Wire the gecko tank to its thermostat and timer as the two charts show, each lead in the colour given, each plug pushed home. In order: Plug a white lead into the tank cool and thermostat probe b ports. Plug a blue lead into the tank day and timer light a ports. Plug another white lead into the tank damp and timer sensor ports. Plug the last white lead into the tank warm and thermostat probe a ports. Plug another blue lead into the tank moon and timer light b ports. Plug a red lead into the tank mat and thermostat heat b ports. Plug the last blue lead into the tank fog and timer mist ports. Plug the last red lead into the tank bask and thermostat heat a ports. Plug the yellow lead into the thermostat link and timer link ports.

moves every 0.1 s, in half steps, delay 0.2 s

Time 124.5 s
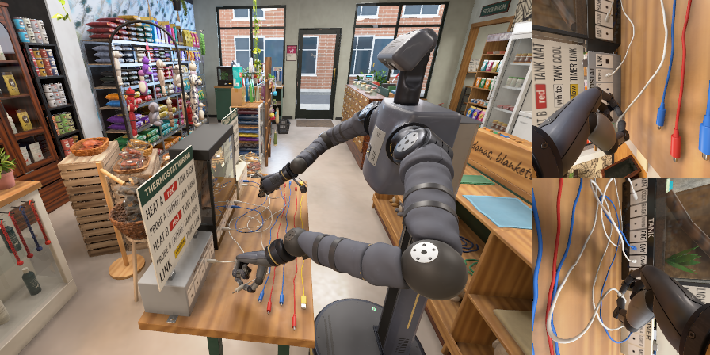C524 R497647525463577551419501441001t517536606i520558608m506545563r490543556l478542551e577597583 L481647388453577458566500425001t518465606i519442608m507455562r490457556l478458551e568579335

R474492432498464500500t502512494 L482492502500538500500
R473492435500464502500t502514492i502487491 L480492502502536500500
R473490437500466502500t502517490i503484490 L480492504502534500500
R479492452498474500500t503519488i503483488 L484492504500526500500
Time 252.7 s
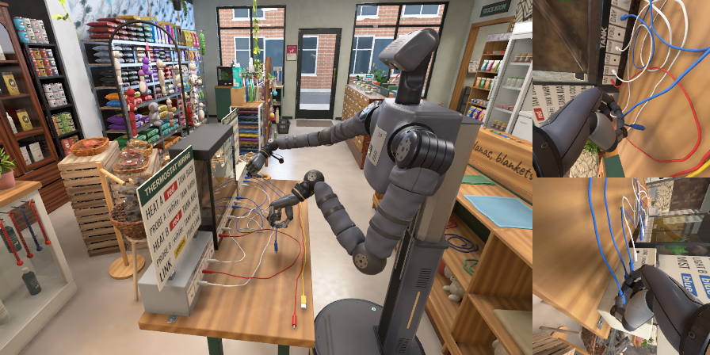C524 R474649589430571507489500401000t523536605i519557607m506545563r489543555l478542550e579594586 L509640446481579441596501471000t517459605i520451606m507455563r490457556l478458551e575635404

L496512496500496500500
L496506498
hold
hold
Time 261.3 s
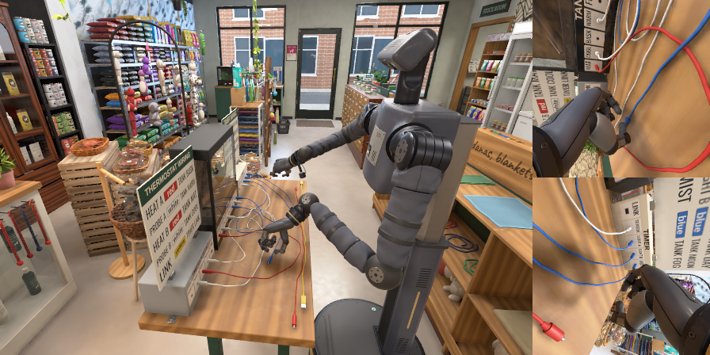C524 R518644575496579562400499494010t517529607i518565607m506543574r490540566l478539560e608592594 L503655432481578440595499469007t518469607i518437607m506456575r490460566l478461559e580634390

L502518500
L502514502
L500512500
L500510500
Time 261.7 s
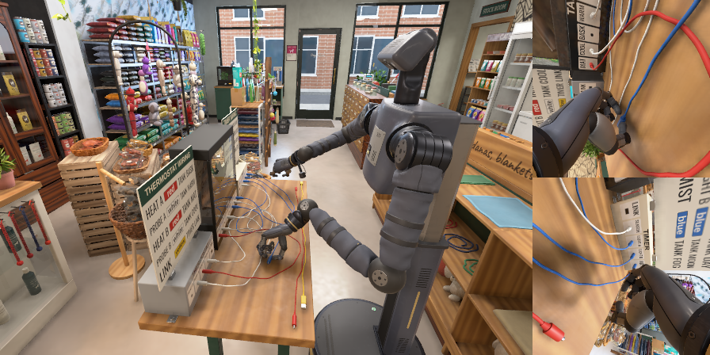C524 R518644575496579562400499494010t517529607i518565607m506543574r490540566l478539560e608592594 L502659430480578441594499467007t518469607i518437607m506456575r490460566l478461559e581633386

L500510500500502500500i499500501
hold
hold
L502508498t501496500i500503501
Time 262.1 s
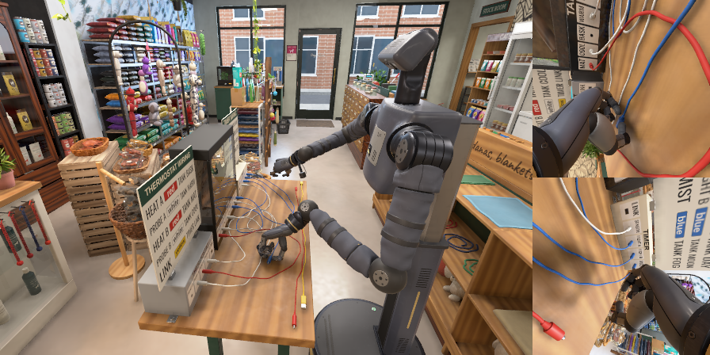C524 R518644575496578562400499494010t517529607i518565607m506543574r490540566l478539560e608592594 L502660430478578441594500466007t517469606i518437607m506456574r490460566l478461559e581633386

L506508497i500504501
Lt501496500
Lt501497500i501505500
hold
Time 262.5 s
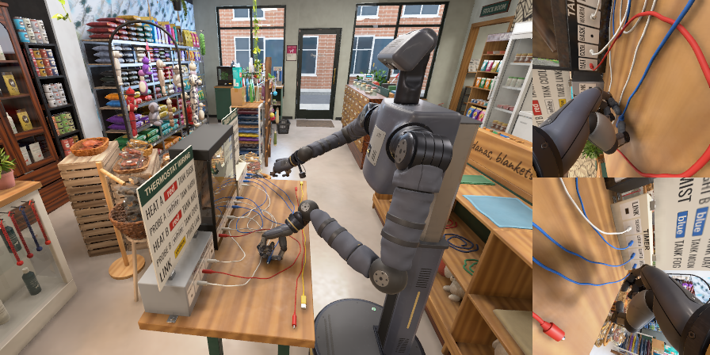C524 R518645575496579562400499494010t517529607i518565607m506543574r490540566l478539560e608592594 L502660431478578442594501466004t517466606i518438607m506456574r490460566l478461559e581633386

Li500505500
Lt500500499i500503499
Lt501492495i502510495m500500497r500500498l501499498
Lt502484490i503516490r500500497
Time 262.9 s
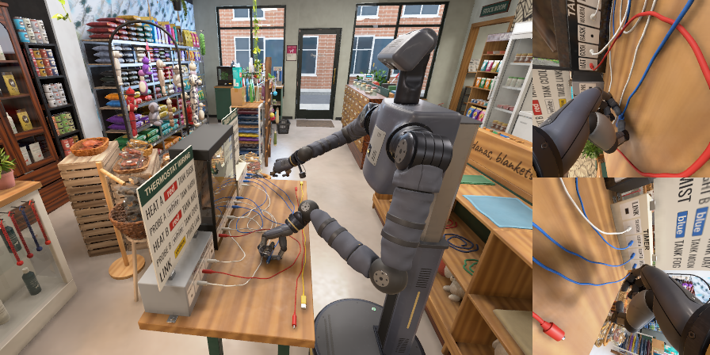C524 R518644575496579562400499494010t517529607i518565607m506543574r490540566l478539560e608592594 L502660431478578441594501466001t517464606i518440607m506456574r490460566l478461559e581633386

L504500500t503482489i504518489m500500497l501499497
L504490504m500500497r500500497
L499472512i503518489m501500497r500500497l500500498
L495458523t502485491i503515491m501500497l500500498
